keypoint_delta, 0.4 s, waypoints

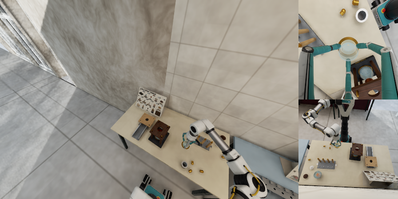R 333 925 348, 0 100 -1, -100 0 6, 50, tips 0 -30 198, 28 16 199, -27 16 199. Base. Camera 1148, 0 71 70, 100 1 0

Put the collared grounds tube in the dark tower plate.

R411464562484500502514499500t500515496i481486494m519487494 B500500500
